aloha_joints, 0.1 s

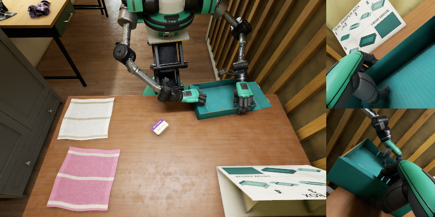R joints 67 20 -63 61 -61 59 104, 561 57 39, -1 46 -89, -2 89 46, 46, tips 16 18 124, 21 78 125, 4 78 125, -12 75 122, -28 75 109. L joints 36 54 -38 98 26 -35 38, 629 271 26, 41 -7 -91, -90 12 -41, 42, tips 16 -24 123, 20 -83 125, 4 -79 125, -12 -75 122, -27 -89 109. Torso joints 229. Base. Camera 1051 -212 774, -54 9 -84, 17 99 0
[0.629, 0.936, -0.659, 1.715, 0.462, -0.612, 0.657, 0.44, 0.016, -0.024, 0.123, 0.020, -0.083, 0.125, 0.004, -0.079, 0.125, -0.012, -0.075, 0.122, -0.027, -0.089, 0.109, 1.168, 0.341, -1.107, 1.069, -1.071, 1.022, 1.819, 0.47, 0.016, 0.018, 0.124, 0.021, 0.078, 0.125, 0.004, 0.078, 0.125, -0.012, 0.075, 0.122, -0.028, 0.075, 0.109, 0.229, 0.000, 0.000, 0.000]

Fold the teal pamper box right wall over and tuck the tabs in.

[0.615, 0.924, -0.661, 1.696, 0.443, -0.596, 0.665, 0.52, 0.015, -0.015, 0.124, 0.021, -0.080, 0.125, 0.004, -0.079, 0.125, -0.012, -0.074, 0.122, -0.028, -0.090, 0.109, 1.192, 0.335, -1.127, 1.067, -1.091, 1.024, 1.854, 0.46, 0.016, 0.018, 0.124, 0.021, 0.077, 0.125, 0.004, 0.076, 0.125, -0.012, 0.073, 0.122, -0.028, 0.076, 0.109, 0.228, 0.000, 0.000, 0.000]
